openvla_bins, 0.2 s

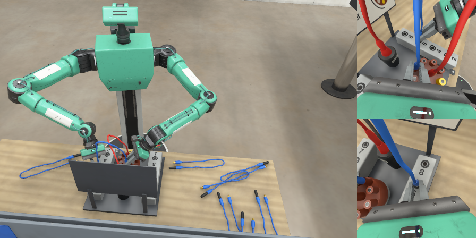R -393 253 1383, 22 97 13, -90 26 -36, 15. L -251 209 1387, -72 64 28, -29 -63 72, 15. Base. Camera 1219, 4 -75 -66

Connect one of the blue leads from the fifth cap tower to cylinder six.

128 134 134 128 128 128 0 128 129 128 128 128 128 0 128 128 128
